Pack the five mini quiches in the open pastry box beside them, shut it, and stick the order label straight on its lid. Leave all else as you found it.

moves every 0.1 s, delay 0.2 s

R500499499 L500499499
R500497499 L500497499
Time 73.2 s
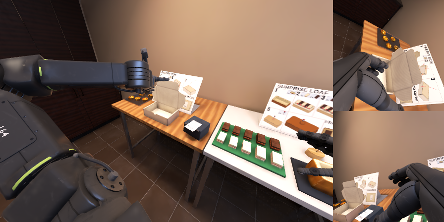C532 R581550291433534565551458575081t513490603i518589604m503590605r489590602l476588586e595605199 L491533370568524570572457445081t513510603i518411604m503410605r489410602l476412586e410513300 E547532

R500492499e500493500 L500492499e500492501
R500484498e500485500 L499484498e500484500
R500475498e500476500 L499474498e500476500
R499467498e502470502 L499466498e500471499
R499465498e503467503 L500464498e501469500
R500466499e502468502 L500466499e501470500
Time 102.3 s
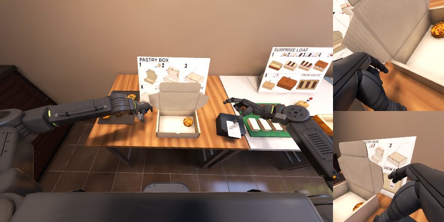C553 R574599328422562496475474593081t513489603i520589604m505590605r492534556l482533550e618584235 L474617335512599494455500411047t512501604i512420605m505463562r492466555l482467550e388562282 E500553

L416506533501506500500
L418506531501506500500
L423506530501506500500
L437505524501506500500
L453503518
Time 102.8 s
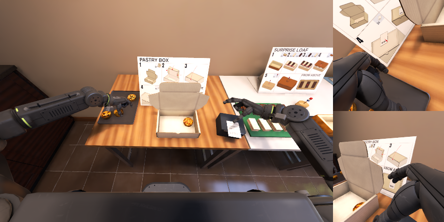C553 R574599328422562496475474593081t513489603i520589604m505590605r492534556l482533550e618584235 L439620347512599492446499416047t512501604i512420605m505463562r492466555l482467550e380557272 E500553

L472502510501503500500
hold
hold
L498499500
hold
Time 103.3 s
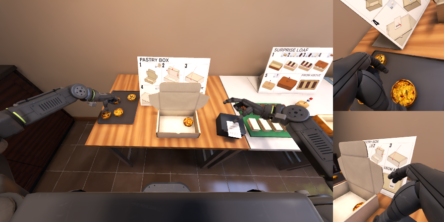C553 R574599328422562496475474593081t513489603i520589604m505590605r492534556l482533550e619584235 L421622354512599492442500419047t512501604i512420605m505463562r492466555l482467550e380559271 E500553

hold
L502509501t500502500i500498500e503500505
L503520502
L503529503
L502532502
L502530501
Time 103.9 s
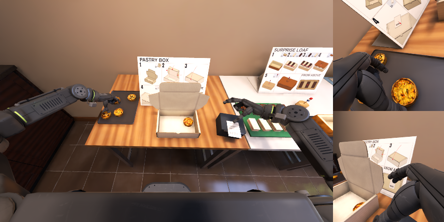C553 R574599328422562496475474593081t513489603i520589604m505590605r492534556l482533550e619584235 L421624355511599492441500419049t512503604i512418605m505463562r492466555l482467550e381559273 E500553

L501525499
L501517499
hold
hold
hold
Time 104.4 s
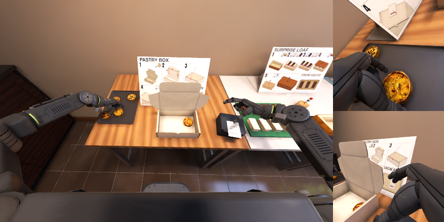C553 R574599328422562496475474593081t513489603i520589604m505590605r492534556l482533550e619584235 L422634355512599492441500419050t512503604i512418605m505463562r492466555l482467550e383563275 E500553

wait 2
Lt500495500i500505500
hold
Lt500495500i500504500
Lt500496500i500504500
Lt500496500i500504500
Lt500496500i500504500
Lt500496500i500504500
Li500504500
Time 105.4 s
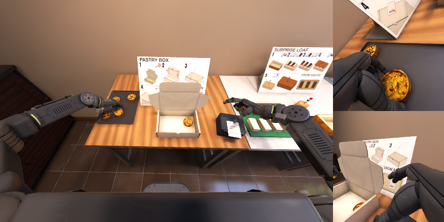C553 R574599328422562496475474593081t513489603i520589604m505590605r492534556l482533550e618584235 L422636356511599492441500419038t512495605i512426605m505463562r492466555l482467550e384564275 E500553

Lt501500500i500501500
Lt501495500i501505500m500500499r500500499l500500499
Lt501490500i501510500m500500497r500500497l500500498
Lt500488500i501512500
L500492499t500487499i501513499m500500497l501500498
L500479499m500500497r500500498l501499498
L504465497r500500498
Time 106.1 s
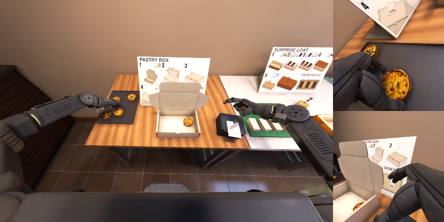C553 R574599328422562496475474593081t513489603i520589604m505590605r492534556l482533550e619584235 L422636356511599492441500419034t513493605i513429606m505463560r492466553l482467548e384564275 E500553

L513454492500499500500m500500497r500500498l500500498
L528455484500497500500
L546466474500495500500m500500498r500500498l500500498
L561478466500493500500m500500498r500500498e495485496
L570486461500492500500
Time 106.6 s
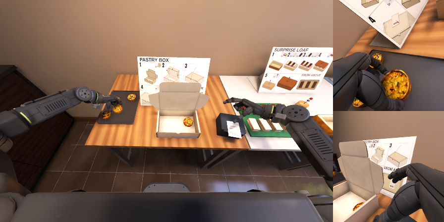C553 R574599328422562496475474593081t513489603i520589604m505590605r492534556l482533550e619584235 L425624354511599492442500418033t513492605i513430606m505463555r492466550l482467546e381559273 E500553

L574490460500492499500
L575491460500492499500m500499499r500499499l500499499
L577492464500492498500
L579493469500492499500
L581494476500493498500
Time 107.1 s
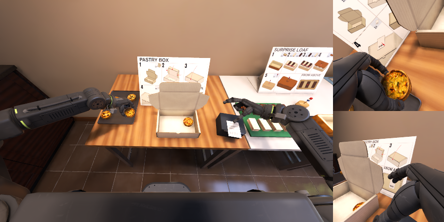C553 R574599328422562496475474593081t513489603i520589604m505590605r492534556l482533550e618584235 L449618341511599493450500413033t513492604i513430606m505463553r492466548l482466544e380556273 E500553

L582495484500493499500t501488499r499499499l500499499e546520548
L584496491500494499500e556520551
L584497498500495499500e565518551
L583498502501495499500e571516547
L580498505501496499500e573515540
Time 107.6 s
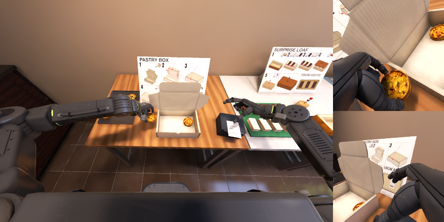C553 R574599328422562496475474593081t513489603i520589604m505590605r492534556l482533550e618584235 L480616333512599494459499409033t513492604i513430605m505462553r491465547l482465543e394563288 E500553

L571498505501496499500e567512531
L557498504
L538499502
L521499501
L508499500500499500500
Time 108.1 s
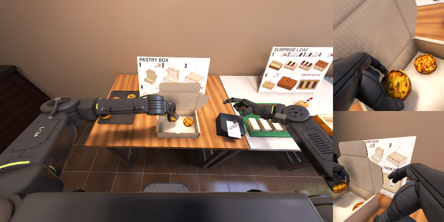C553 R574599328422562496475474593081t513489603i520589604m505590605r492534556l482533550e618584235 L508616334513599495464500407033t513492604i513430605m505462553r491465547l482464543e418568303 E500553

hold
hold
hold
hold
L499511501
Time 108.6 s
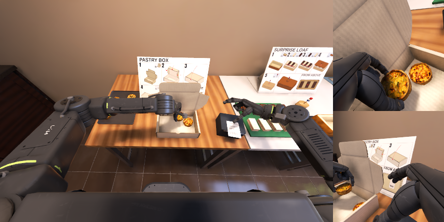C553 R574599328422562496475474593081t513489603i520589604m505590605r492534556l482533550e618584235 L514616335513599495465500406033t513492604i513430605m505462553r491465547l482464543e424569304 E500553

L499522504
L500533506
L500538506
L500537505
L499533503501500500500e505515495
L499528501e504511496
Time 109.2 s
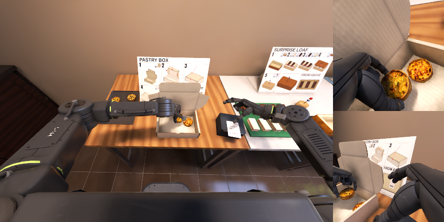C553 R574599328422562496475474593081t513489603i520589604m505590605r492534556l482533550e618584235 L514622336513599495465499406033t513492604i513430605m505462553r491465547l482464543e425573303 E500553

L499523500
L499516499t502489499i500511499r500499500
hold
hold
hold
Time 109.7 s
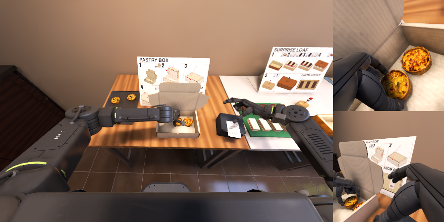C553 R574599328422562496475474593081t513489603i520589604m505590605r492534556l482533550e618584235 L514634338513599495465500406033t513492604i513430605m505462553r491465547l482464543e427578302 E500553

hold
Lt500491500i501508500
Lt500497500i500503500
Lt500501500i500499500
Lt500501500i500499500
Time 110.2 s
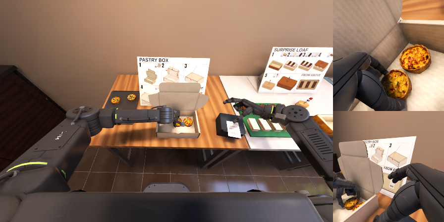C553 R574599328422562496475474593081t513489603i520589604m505590605r492534556l482533550e618584235 L514636338513599495465500406034t514492604i512430605m505462553r491464547l482464543e427579301 E500553

Lt500502500i500498500
Lt500502500i500498500
Lt500505500i500495500m500500501r500501501l500501501
Lt499507500i500493500m500501505r500500503l501502502
Lt499505500m500502506r500501503l500501503
Lm500501506r500501506l501502503
L499497499i501499500m500500505l500501504
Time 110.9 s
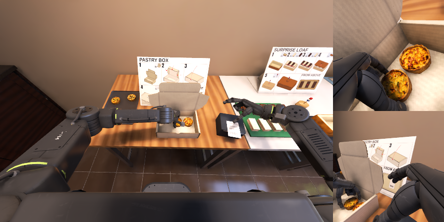C553 R574599328422562496475474593081t513489603i520589604m505590605r492534556l482533550e618584235 L514636338513599495465500406043t513499605i512423606m505462554r491465548l482466543e427579301 E500553

L499486499r500501504l500500503
L499472498r500500502l500500503
L497455494
L492446490r500500501e487473508
L472451487500499500500e469474500
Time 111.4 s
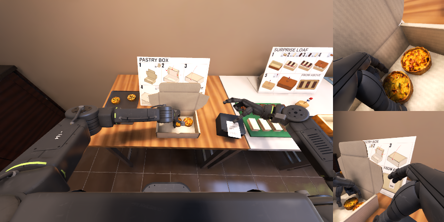C553 R574599328422562496475474593081t513489603i520589604m505590605r492534556l482533550e618584235 L514633337513599495465500406047t513501605i513420606m505463562r491466555l482467549e426577302 E500553

L450463487e452475490
L430479488500498500500e436481476
L419489490499497500500e430483466
L414496495499497500500e430484458
L414499501499497501500e435484454
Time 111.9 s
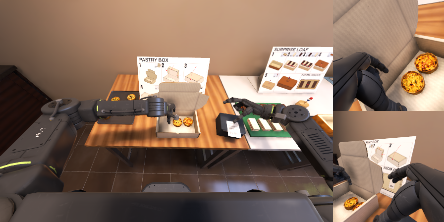C553 R574599328422562496475474593081t513489603i520589604m505590605r492534556l482533550e618584235 L503617334513599496466501406047t513501605i513420606m505463562r492466555l482467550e413569301 E500553

L417502515500496501500e446482457
L422504528500496502500
L430505544500495502500
L438506556501495503500
L445506565501495503500
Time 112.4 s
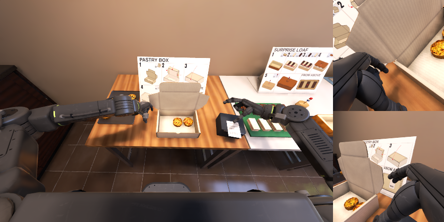C553 R574599328422562496475474593081t513489603i520589604m505590605r492534556l482533550e618584235 L472617336513599496470500405047t513501605i513420606m505463562r492466555l482467550e391562285 E500553

L450506570501495503500
L453506572501495504500e517496520
L455506573502495504500e522499523
L456506571502495504500e527500526
L459505566502495503500e531503528
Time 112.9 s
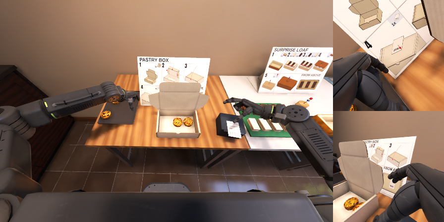C553 R574599328422562496475474593081t513489603i520589604m505590605r492534556l482533550e618584235 L451619360510599496475499403047t513501605i513420606m505463562r492466555l482467550e390560285 E500553

L466504554502496503500e529503524
L475502540
L485501524
hold
hold
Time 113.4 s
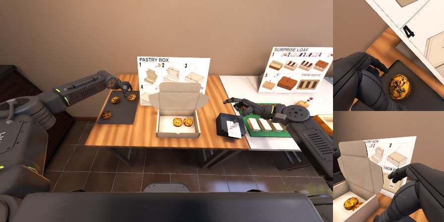C553 R574599328422562496475474593081t513489603i520589604m505590605r492534556l482533550e618583235 L436621383506600498481499402047t513501605i513420606m505463562r492466555l482467550e400560294 E500553

hold
hold
hold
L502510502t500502500i500498500
L503520504
L503529505
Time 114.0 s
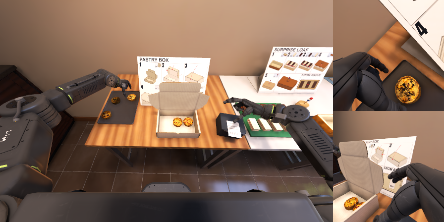C553 R574598328422562496475474593081t513489603i520589604m505590605r492534556l482533550e618583235 L435621386505600499481500402047t513501605i513420606m505463562r492466555l482467550e402560296 E500553

L503531504
L502530502
L501525500
L500517499
hold
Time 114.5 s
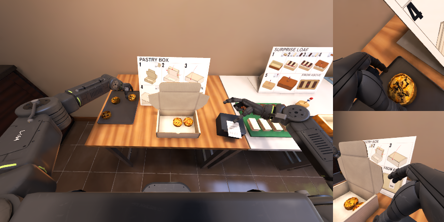C553 R574598328422562496475474593081t513489603i520589604m505590605r492534556l482533550e618583235 L436631388505600499481500402050t513503605i513418605m505463562r492466555l482467550e407565297 E500553

hold
hold
hold
Lt500497500i500502500
Lt500495500i500505500
hold
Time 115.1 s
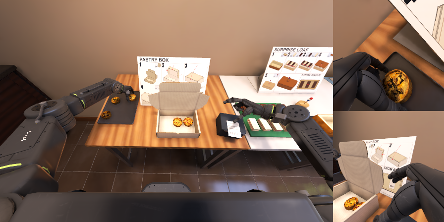C553 R574598328422562496475474593081t513489603i520589604m505590605r492534556l482533550e618583235 L436635388505600499481500402050t513503605i513418605m505463562r492466555l482467550e409568298 E500553

Lt500496500i500504500
Lt500496500i500504500
Lt500496500i500504500
Lt500496500i500504500
Lt500496500i500504500
Li500504500
Lt500499500i500502500
Lt500495500i500506500m500500499r500500499
Lt500490500i500510500m500500497r500500497l501500498
L500497499t501488499i501511499
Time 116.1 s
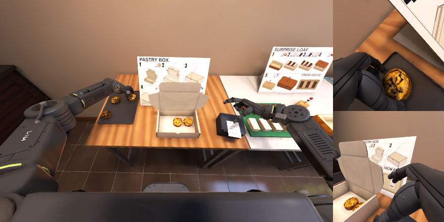C553 R574598328422562496475474593081t513489603i520589604m505590605r492534556l482533550e618583235 L436635388505600499481500402036t513494605i513428605m505463562r492466555l482467550e409568298 E500553

L500484499t501487499i501512499m500500497
L501470497i501512499m500500497r500500498l501500498
L507457486500501499500i501512499r500500498e477477491
L514453472500502499500m500500497r500500498l500500498e469473486
L525462452500504498500e462477477
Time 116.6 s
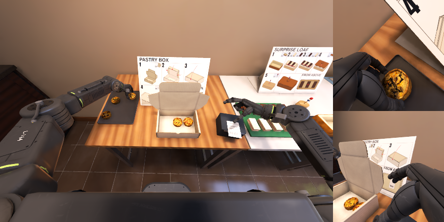C553 R574598328422562496475474593081t513489603i520589604m505590605r492534556l482533550e618583235 L436632388505600499481500402033t513492605i513430605m505463558r492466552l483467547e407566297 E500553

L534474436499505497500m500500498r500500498l500500498e463484474
L540485425498507497500t500489499m500500498r500500498
L543490420498507496500
L545493418498508496500
L546494418498508496500m500499499r500499499l500499499
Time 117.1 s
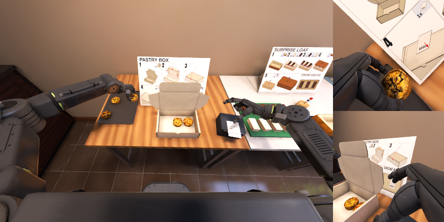C553 R574599328422562496475474593081t513489603i520589604m505590605r492534556l482533550e618584235 L447619370507600499476501403032t513491604i513430605m505463554r492466549l482467544e394559290 E500553

L549494420498508497500e490504487
L554494425498508497500e499505497
L565495440499508499500e516510515
L575496457500508501500r500499499l500499499e534513532
L583497478501508503500e554515546
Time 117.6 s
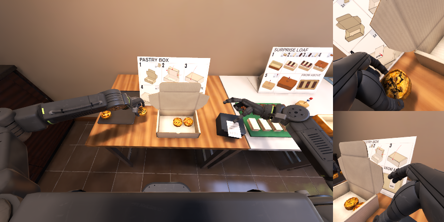C553 R574599328422562496475474593081t513489603i520589604m505590605r492534556l482533550e618584235 L465617341511599497467501406032t513491604i513430605m505462553r492465548l482466543e388560283 E500553

L583498493501507504500e565513549
L572498502501506504500e562509542
L556498503501504503500e552505531
L535498502
hold
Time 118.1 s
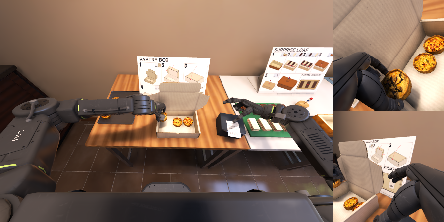C553 R574599328422562496475474593081t513489603i520589604m505590605r492534556l482533550e618584235 L494616334506600497458499409032t513491604i513430605m505462553r492465547l482465543e405564297 E500553

L506499499501501500500
hold
hold
hold
L498510503
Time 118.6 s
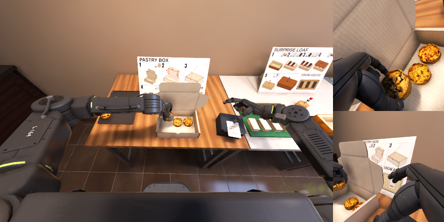C553 R574599328422562496475474593081t513489603i520589604m505590605r492534556l482533550e618584235 L501616335505600497457500410032t513491604i513430605m505462553r492465547l482465543e413565301 E500553

L496521506
L494532509
L493537510
L494537508
L496534505
L497529502e504512497
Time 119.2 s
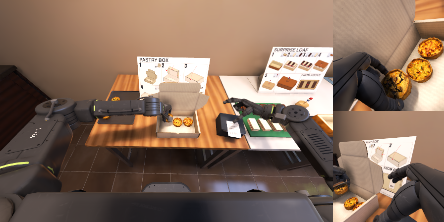C553 R574599328422562496475474593081t513489603i520589604m505590605r492534556l482533550e618584235 L499624337505600497457500410032t513491604i513430605m505462553r492465547l482465543e413569300 E500553

L498524501
L499516499
L499509499
hold
hold
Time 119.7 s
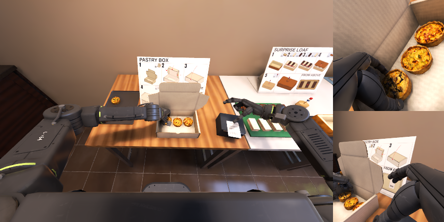C553 R574599328422562496475474593081t513489603i520589604m505590605r492534556l482533550e618584235 L499634339505600497457500410032t513491604i513430605m505462553r492465547l482465543e415574299 E500553

Lt501489499r499499499
hold
Lt501492500i500509500
Lt500497500i500503500r501500500
Lt500501500i500499500r501501501
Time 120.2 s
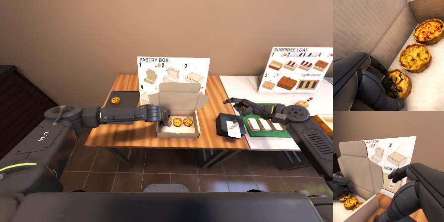C553 R574599328422562496475474593081t513489603i520589604m505590605r492534556l482533550e618584235 L499636339505600497457500410032t513491604i513430605m505462553r491464547l482465542e415574299 E500553

Lt500501500
Lt500502500i500498500
Lt500502500i500498500
Lt500506500i500495500m500500501r500500501l500500501
Lt500507500i500493500m500501505r500501503l500501503
Lm500502506l500502505
Lm500501506r499501506l500501503
L499497499m500500505
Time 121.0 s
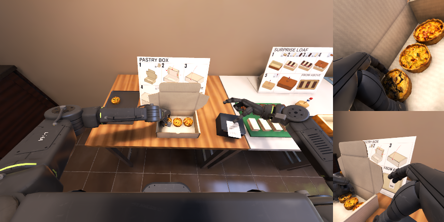C553 R574599328422562496475474593081t513489603i520589604m505590605r492534556l482533550e618584235 L499636339505600498457500410043t513498605i513423606m505463554r492465549l482466544e415574299 E500553

L499485499l501500501
L500471497r500500502
L500453492m500500501l500500501
L495444485500501499500l500500501e485472503
L474450481498504496500l500500501e465471490
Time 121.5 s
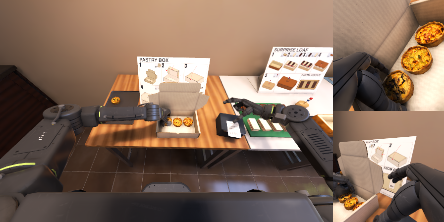C553 R574599328422562496475474593081t513489603i520589604m505590605r492534556l482533550e618584235 L499633339505600498457500410047t513501605i513421605m505463562r491466555l482467547e414573299 E500553

L449466479497507494500l500500501e442473471
L426483484496508494500l500500501e430476455
L414494492496508494500l500500501e430478445
L410500503497508496500e439477444
L410503512498507498500e451478448
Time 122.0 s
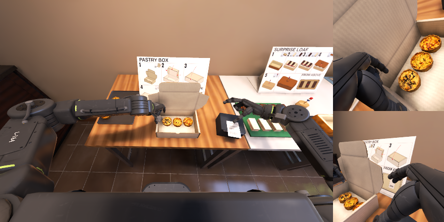C553 R574599328422562496475474593081t513489603i520589604m505590605r492534556l482533550e618584235 L488617333509600496452500412047t513501605i513420605m505464562r492466555l482467549e400563294 E500553

L410505517500506499500l501500501e462478454
L410506520500505500500e471483460
L409505521500505500500
L409505522500506500500
L410505521501506500500
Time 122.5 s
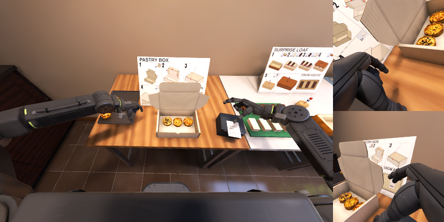C553 R574599328422562496475474593081t513489603i520589604m505590605r492534556l482533550e618584235 L458618336511599492445500417047t513501605i513420605m505464562r492466556l482467550e381555274 E500553

L411505521501506500500
L414505520501506500500
L419505518501506500500
L435504515
L452502511501503500500
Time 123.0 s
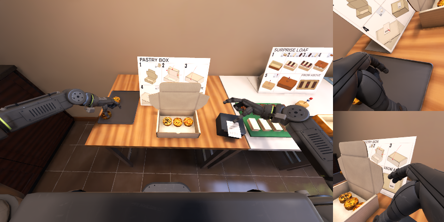C553 R574599328422562496475474593081t513489603i520589604m505590605r492534556l482533550e619584235 L421621345511599491438499421047t513501605i513420605m505464562r492466556l482467550e377554266 E500553

L472501506501502500500
hold
L494500500
hold
hold
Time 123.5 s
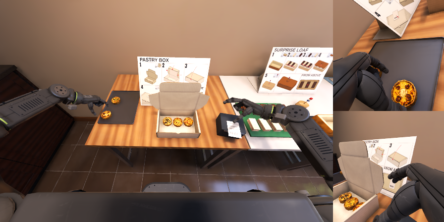C553 R574599328422562496475474593081t513489603i520589604m505590605r492534556l482533550e619584235 L403622349511599491435501424047t513501605i513420605m505464562r492466556l482467550e377557267 E500553

hold
L501509501t500502500i500498500
L503519503
L503528504e508509513
L503532503e509512513
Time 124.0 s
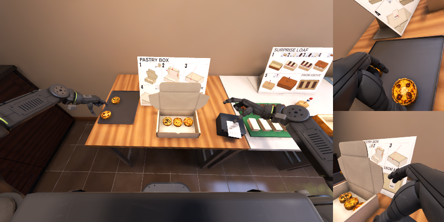C553 R574599328422562496475474593081t513489603i520589604m505590605r492534556l482533550e619584235 L402623350511599491435500424048t513502605i513419605m505464562r492466556l482467550e378557267 E500553

L501530502
L501526500
L500517499
hold
hold
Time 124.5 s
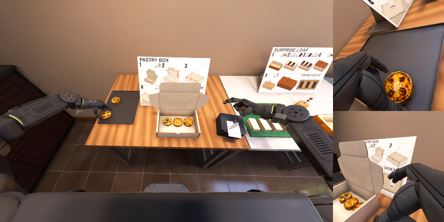C553 R574599328422562496475474593081t513489603i520589604m505590605r492534556l482533550e619584235 L403634351511599491435500424050t513503605i513418605m505464562r492466556l482467550e380561271 E500553

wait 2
Lt500497500i500502500
Lt500495500i500505500
hold
Lt500496500i500504500
Lt500496500i500504500
Lt500496500i500504500
Lt500496500i500504500
Lt500497500i500504500
